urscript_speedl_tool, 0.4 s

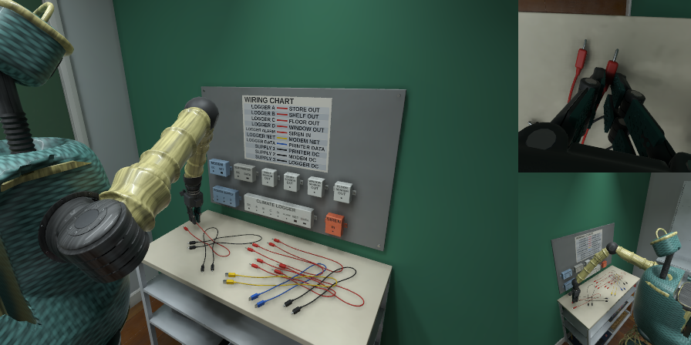R -343 707 1311, -8 99 9, 74 0 67, 11. Camera 766, -1 34 94, 100 2 0

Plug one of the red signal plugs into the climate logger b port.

speedl(in_tool([-0.138, 0.046, -0.140, -0.08, 0.00, 0.62]), a=5)
rq_move(255)
